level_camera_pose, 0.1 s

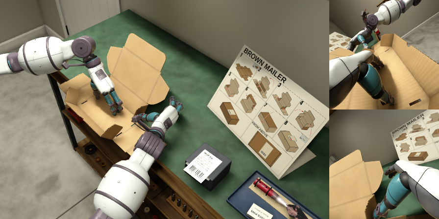R -35 957 898, -33 47 82, 88 -15 44, 119, tips 20 -13 152, 30 130 153, 6 130 155. L -254 1004 974, 2 100 0, -69 2 72, 105, tips 21 5 154, 30 -121 155, 6 -121 155. Base. Camera 1866, -1 73 68, 100 1 0
R491739475467547582588485544119t500500500i500500500m500500500 L437751493502600500431502572105t500500500i500500500m500500500 B500500500

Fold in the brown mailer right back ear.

R486740478480544587595486529119t502498499 L436753493500600501431499572106t500499499m500498500
